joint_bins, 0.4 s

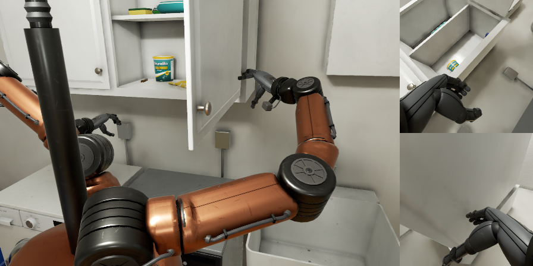R joints 16 81 94 69 -26 49 -61, 518 158 1453, -7 81 -58, -6 58 81, 81, tips 13 -11 103, 18 89 104, 3 89 106, -11 90 102. L joints -23 -40 -103 125 -84 -42 11, 181 606 1257, 64 33 -69, -61 -32 -72, 40, tips 13 -13 104, 18 -66 105, 3 -66 105, -11 -66 102. Torso joints 341. Camera -18 -559 1629, 43 84 -33, 89 -46 -2

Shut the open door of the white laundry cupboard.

128 128 128 128 128 128 128 255 128 128 128 128 128 128 128 128 128 128 128 128 122 101 87 102 88 116 139 129 128 128 128 128 128 128 128 128 128 128 128 128 127
